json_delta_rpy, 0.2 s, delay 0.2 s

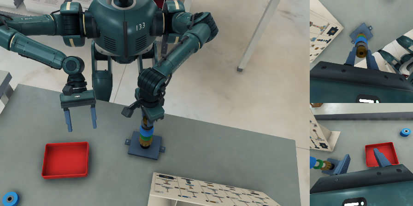R 509 -168 180, 77 6 -63, 8 -100 0, 71. L 521 53 227, 0 -1 -100, -93 -36 0, 29. Base. Camera 964 -27 1037, -53 12 -84, 11 99 7

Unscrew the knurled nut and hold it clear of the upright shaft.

{"left": {"rotation": {"roll": -0.1, "pitch": -0.1, "yaw": 0.1}, "grip": 0.18}}
